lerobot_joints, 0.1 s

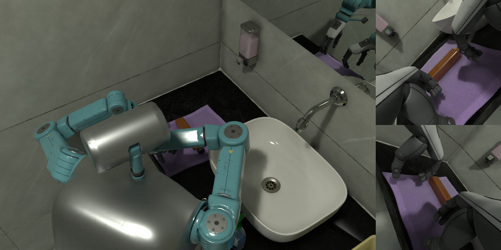R joints 110 -8 -97 109 -121 102 -58, 423 96 64, 0 0 -100, 99 -10 0, 37, tips 15 21 124, 21 73 126, 4 73 125. L joints 56 56 -34 127 65 -77 15, 502 207 64, 1 -1 -100, -78 63 -1, 56, tips 15 -11 124, 21 -82 125, 4 -82 125. Torso joints 145. Base. Camera -313 -422 1235, 58 33 -75, 45 -89 -4
{"right_j1.pos": 109.9, "right_j2.pos": -8.5, "right_j3.pos": -96.8, "right_j4.pos": 108.7, "right_j5.pos": -120.6, "right_j6.pos": 102.3, "right_j7.pos": -58.4, "right_grip.pos": 39, "right_thumb_x.pos": 15.2, "right_thumb_y.pos": 20.5, "right_thumb_z.pos": 124.4, "right_index_x.pos": 21.1, "right_index_y.pos": 72.5, "right_index_z.pos": 125.5, "right_middle_x.pos": 4.2, "right_middle_y.pos": 72.9, "right_middle_z.pos": 125.0, "left_j1.pos": 55.6, "left_j2.pos": 55.9, "left_j3.pos": -33.9, "left_j4.pos": 127.1, "left_j5.pos": 64.5, "left_j6.pos": -76.6, "left_j7.pos": 14.8, "left_grip.pos": 58, "left_thumb_x.pos": 14.8, "left_thumb_y.pos": -11.3, "left_thumb_z.pos": 124.4, "left_index_x.pos": 21.0, "left_index_y.pos": -82.2, "left_index_z.pos": 125.2, "left_middle_x.pos": 4.3, "left_middle_y.pos": -81.9, "left_middle_z.pos": 125.4, "t1.pos": 145.2, "forward.pos": 0.0, "left.pos": 0.0, "turn_left.pos": 0.0}

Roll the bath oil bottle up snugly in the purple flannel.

{"right_j1.pos": 109.8, "right_j2.pos": -8.5, "right_j3.pos": -96.9, "right_j4.pos": 108.7, "right_j5.pos": -120.7, "right_j6.pos": 102.3, "right_j7.pos": -58.3, "right_grip.pos": 39, "right_thumb_x.pos": 14.8, "right_thumb_y.pos": 20.3, "right_thumb_z.pos": 124.1, "right_index_x.pos": 21.1, "right_index_y.pos": 72.4, "right_index_z.pos": 125.1, "right_middle_x.pos": 4.2, "right_middle_y.pos": 72.9, "right_middle_z.pos": 125.0, "left_j1.pos": 55.5, "left_j2.pos": 55.6, "left_j3.pos": -34.1, "left_j4.pos": 127.0, "left_j5.pos": 64.2, "left_j6.pos": -76.6, "left_j7.pos": 14.9, "left_grip.pos": 54, "left_thumb_x.pos": 14.8, "left_thumb_y.pos": -14.3, "left_thumb_z.pos": 124.4, "left_index_x.pos": 21.0, "left_index_y.pos": -79.2, "left_index_z.pos": 125.2, "left_middle_x.pos": 4.3, "left_middle_y.pos": -78.9, "left_middle_z.pos": 125.4, "t1.pos": 145.2, "forward.pos": -0.2, "left.pos": 0.1, "turn_left.pos": 0.0}
